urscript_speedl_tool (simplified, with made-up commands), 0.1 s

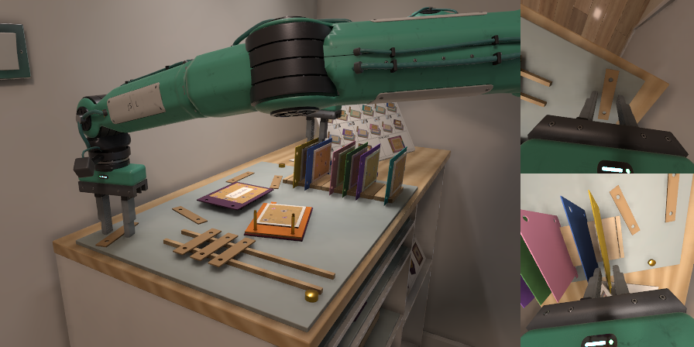R 146 237 1052, -2 100 1, -85 -3 53, 22. L -263 315 695, 0 100 0, -96 0 27, 36. Base. Camera 335, 0 29 96, 100 0 0

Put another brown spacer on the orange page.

right: speedl(in_tool([0.000, 0.000, 0.000, 0.00, 0.00, 0.00]), a=5)
right: rq_move(246)
left: speedl(in_tool([0.000, 0.000, 0.000, 0.00, 0.00, 0.00]), a=5)
left: rq_move(221)
set_base([0.000, 0.000, 0.00])
